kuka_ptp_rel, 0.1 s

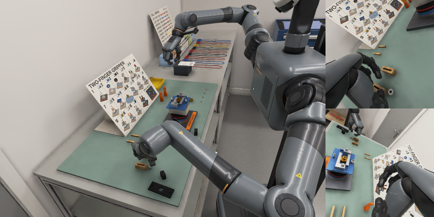R joints 101 116 -87 125 123 -58 -20, 478 -324 252, 0 0 -100, 71 71 0, 11, tips 17 27 108, 26 65 109, 6 44 75, -13 41 66. L joints 31 60 -31 113 74 -60 -7, 574 172 63, 3 -5 -100, -61 79 -6, 11, tips 18 -27 108, 26 -66 109, 6 -44 75, -13 -40 67. Torso joints 625. Base. Camera 425 713 660, 11 -83 -55, -99 -7 -9

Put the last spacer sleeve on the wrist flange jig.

R: GRIP(11.5)
L: PTP_REL {A1 -0.36, A2 -0.11, A3 -0.17, A4 -0.12, A5 -0.26, A6 0.37, A7 -0.23}
